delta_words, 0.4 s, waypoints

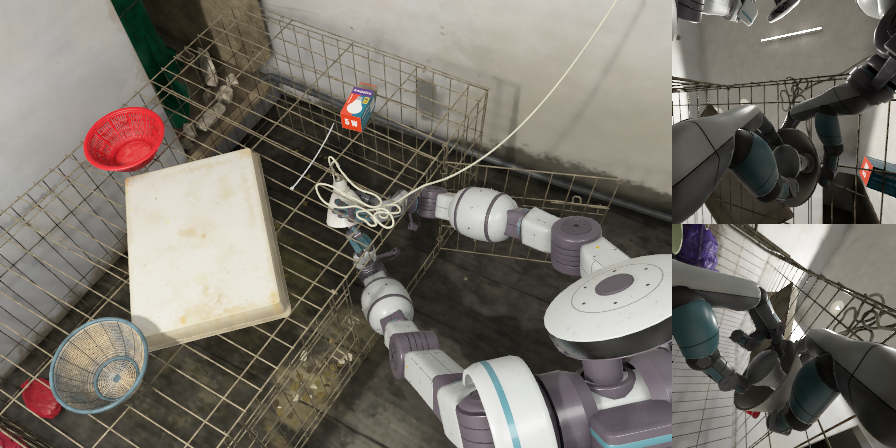R -130 1481 1033, -91 -4 41, -34 -50 -80, 83, tips 21 8 153, 30 116 154, 6 106 155. L -129 1532 1000, -40 -68 61, -11 70 70, 34, tips 21 -21 154, 21 -96 155, 8 -54 92. Camera 1975, -9 84 54, 99 11 0

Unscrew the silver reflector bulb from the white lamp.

R right 0 tipaway 0 close 15t502513500i500490501m500498500 L up 1 near 1 cw 4 tipright 2 close 15t500489498i501512499m500500494
